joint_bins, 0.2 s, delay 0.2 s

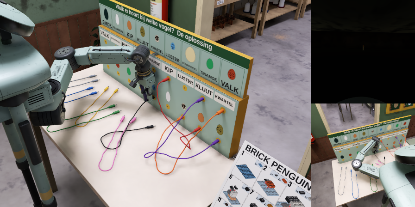R joints -57 95 79 113 -90 -93 -58, 712 0 73, 17 0 -99, 2 -100 0, 12. Torso joints 602. Base. Camera -58 -990 922, 52 63 -58, 77 -64 0

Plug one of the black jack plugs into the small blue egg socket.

128 128 128 128 128 128 128 55 128 128 128 128
